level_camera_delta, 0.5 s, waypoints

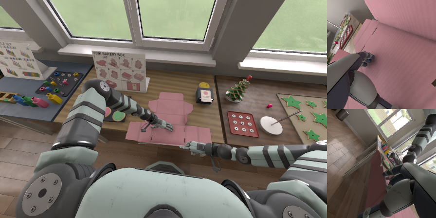R 138 671 137, -40 91 14, -88 -42 24, 61, tips 13 -10 103, 13 89 104, 5 37 62, -8 34 55. L -14 740 290, 2 100 2, -99 1 16, 81, tips 13 31 88, 17 -110 90, 3 -111 90, -11 -111 87. Base. Head 7 58. Camera 737, 0 85 53, 100 0 0

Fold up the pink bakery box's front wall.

R496516507492493466499t500499500i500500501m500500500r500500500 L491515495499501508500t500496503i499500500m505525511r500500501 B500500500 E499498
